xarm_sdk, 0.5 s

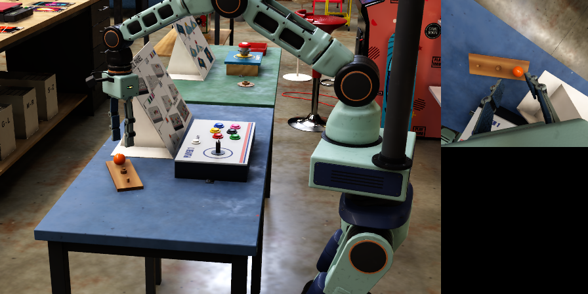R 663 11 958, -1 1 -100, 87 -50 -1, 56. Base. Camera -147 1534 1579, 30 -88 -36, -94 -33 2
arm.set_servo_cartesian([663.3, 11.1, 958.0, -179.2, -0.4, 60.1])
arm.set_gripper_position(344)
base.move(0.0, 0.0, 0.0)

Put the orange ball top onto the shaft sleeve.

arm.set_servo_cartesian([674.4, 12.4, 943.8, -179.9, -0.7, 65.2])
base.move(-0.2, 0.1, 0.0)
